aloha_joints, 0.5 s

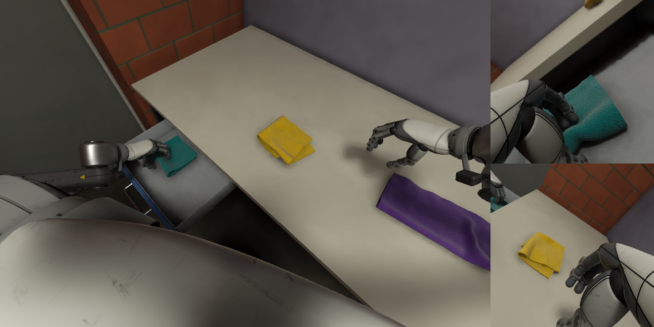R joints 59 81 -76 135 57 -30 27, 533 -193 987, 9 13 -99, 57 81 16, 45, tips 14 20 134, 25 81 135, 6 81 135, -12 82 131. L joints -21 75 -32 100 5 5 51, 401 514 732, 16 -8 -98, -91 39 -18, 47, tips 14 -20 134, 25 -83 135, 7 -83 135, -12 -82 131. Torso joints 747. Base. Head 22 58. Camera 117 27 1431, 49 20 -85, 37 -93 0
[-0.361, 1.306, -0.550, 1.737, 0.086, 0.088, 0.894, 0.46, 0.014, -0.020, 0.134, 0.025, -0.083, 0.135, 0.007, -0.083, 0.135, -0.012, -0.082, 0.131, 1.026, 1.418, -1.322, 2.354, 0.992, -0.516, 0.475, 0.43, 0.014, 0.020, 0.134, 0.025, 0.081, 0.135, 0.006, 0.081, 0.135, -0.012, 0.082, 0.131, 0.747, 0.000, 0.000, 0.000, 0.384, 1.011]

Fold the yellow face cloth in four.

[-0.368, 1.316, -0.543, 1.748, 0.089, 0.086, 0.899, 0.46, 0.013, -0.019, 0.134, 0.025, -0.083, 0.135, 0.007, -0.083, 0.135, -0.012, -0.083, 0.131, 1.100, 1.316, -1.364, 2.243, 1.132, -0.468, 0.320, 0.43, 0.013, 0.020, 0.134, 0.025, 0.081, 0.135, 0.006, 0.081, 0.135, -0.012, 0.082, 0.131, 0.747, 0.000, 0.000, 0.000, 0.383, 1.011]
